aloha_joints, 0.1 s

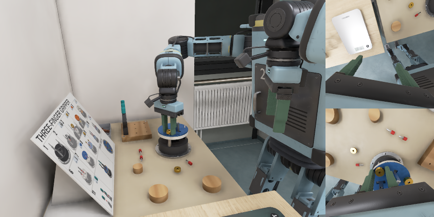R joints 98 37 -107 104 -93 74 -143, 428 -172 114, 0 0 -100, 50 -87 0, 30. L joints 98 50 -74 134 -78 101 -129, 291 194 282, 0 0 -100, -57 -82 0, 94. Torso joints 520. Base. Camera 663 553 473, -26 -91 -33, -96 29 -4
[1.708, 0.880, -1.293, 2.345, -1.359, 1.771, -2.258, 0.86, 1.717, 0.647, -1.876, 1.807, -1.616, 1.290, -2.499, 0.27, 0.520, 0.000, 0.000, 0.000]

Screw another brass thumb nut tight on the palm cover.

[1.707, 0.880, -1.293, 2.345, -1.359, 1.771, -2.258, 0.86, 1.709, 0.649, -1.865, 1.808, -1.622, 1.298, -2.390, 0.18, 0.520, 0.000, 0.000, 0.000]
